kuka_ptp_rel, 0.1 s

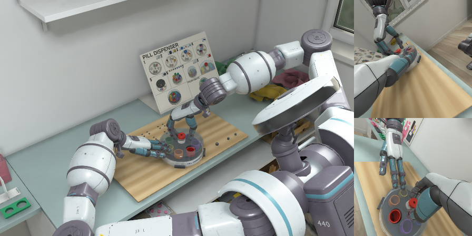R joints 150 45 -114 124 69 -51 56, 672 -47 107, 0 -2 -100, 84 54 -1, 37, tips 22 29 153, 33 87 155, 9 87 155. L joints 107 54 -69 105 110 -71 -51, 683 155 52, 1 -5 -100, 10 99 -5, 35, tips 72 -128 92, 37 -177 119, 6 -189 126. Torso joints 276. Base. Camera -297 808 1147, 61 -52 -59, -65 -76 0

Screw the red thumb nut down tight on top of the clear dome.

R: PTP_REL {A1 -0.64, A2 0.55, A3 0.37, A4 -1.51, A5 5.85, A6 2.27, A7 -11.10}
R: GRIP(37.0)
L: GRIP(19.9)
